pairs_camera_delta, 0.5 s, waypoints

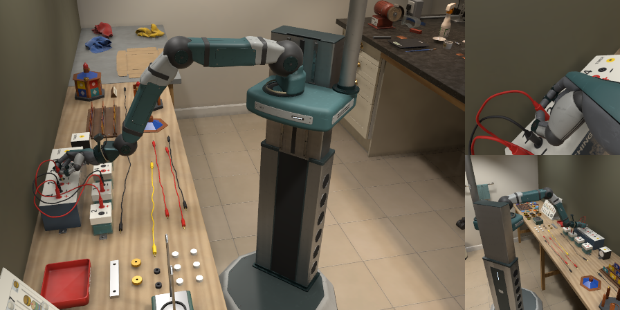R -565 61 1474, -59 65 -47, -76 -26 60, 1, tips 17 34 107, 19 54 109, 7 45 63. Base. Camera 947, 1 -86 -50

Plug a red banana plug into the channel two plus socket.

position x=-8 y=+10 z=+9 rotation rx=+0.4 ry=+0.1 rz=+0.0 grip=-1 thumb thumb_x=+2 thumb_y=+13 thumb_z=-7 index index_x=+3 index_y=-14 index_z=-9 middle middle_x=+0 middle_y=+0 middle_z=+0 | base forward=+0 left=+0 turn_left=+0.0
